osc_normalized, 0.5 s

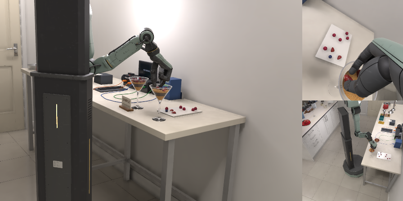R 183 -387 186, -8 12 -99, 57 -81 -15, 8, tips 19 37 149, 21 74 150, 8 53 89, -13 48 78. Base. Camera -1435 -651 478, 96 18 -23, 19 -98 5

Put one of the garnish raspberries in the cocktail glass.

[0.015, -0.008, 0.116, 0.000, 0.000, 0.000, 0.81, -0.001, -0.019, 0.000, -0.007, 0.022, 0.000, 0.000, 0.000, 0.006, 0.000, 0.000, 0.007, 0.000, 0.000, 0.000]
